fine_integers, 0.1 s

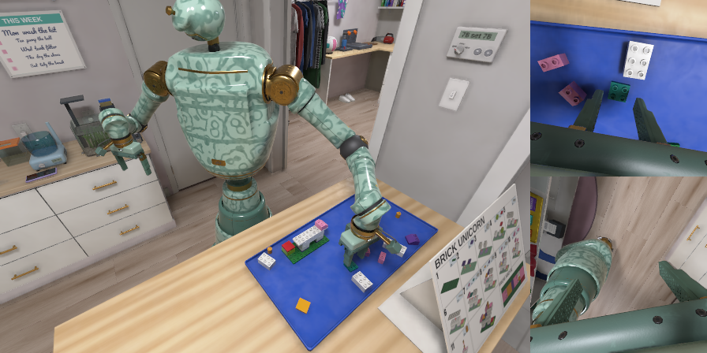R 241 -336 148, -3 0 -100, 0 -100 0, 110. L 336 523 51, 1 0 -100, 72 -70 0, 44. Base. Camera 826 426 686, -76 -27 -60, -32 95 -3
24132,-33577,14788,31413,-41,-449,11000,33556,52342,5144,28926,12220,83,4439,0,0,0

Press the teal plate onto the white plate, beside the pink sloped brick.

24131,-33584,14774,31411,-40,-456,11000,33495,52272,5075,28964,12145,152,4439,-9,-9,2
